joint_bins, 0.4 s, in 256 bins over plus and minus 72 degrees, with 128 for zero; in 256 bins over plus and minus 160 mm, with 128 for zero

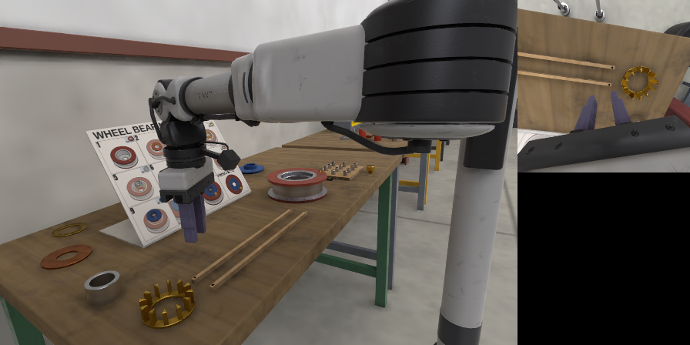R joints -109 97 87 128 83 87 140, 511 265 97, 1 0 -100, -36 93 -1, 26. Torso joints 624. Base. Camera 127 597 324, 56 -79 -25, -82 -56 -7

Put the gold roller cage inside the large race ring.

121 127 132 117 131 126 120 61 128 128 128 128
